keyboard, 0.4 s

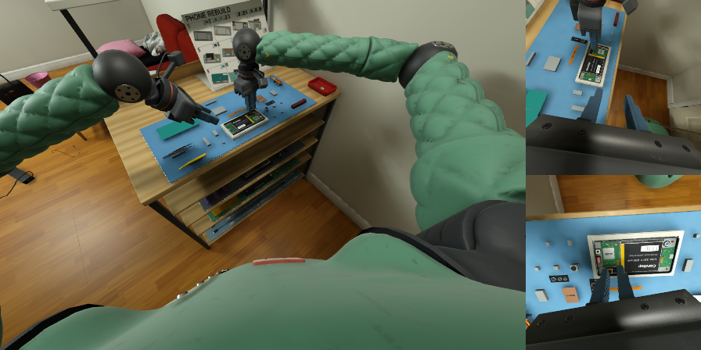R -46 435 617, 0 100 0, -67 0 -75, 14. L -152 331 424, 53 74 42, 62 0 -78, 38. Base. Camera 505, 0 83 55, 100 0 0

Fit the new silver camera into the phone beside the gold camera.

R> d26 r1 w24 q33
